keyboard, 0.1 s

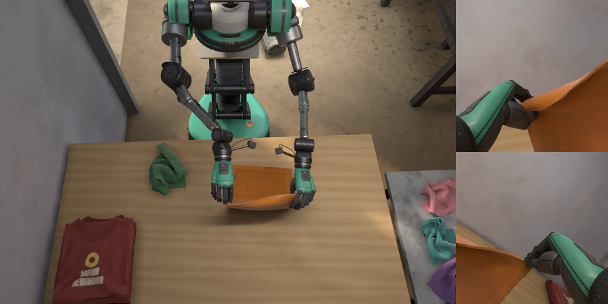R 2 1108 303, 1 81 -58, 3 -58 -81, 0, tips 14 46 125, 23 48 125, 5 51 128, -13 47 121, -28 49 109. L 239 1183 307, -25 78 -58, -19 55 82, 1, tips 16 -40 123, 21 -57 125, 4 -57 124, -13 -53 122, -28 -55 109. Base. Camera 2176, 0 92 40, 100 0 0

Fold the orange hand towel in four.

R> f9 s4 L> f10 s4 x1
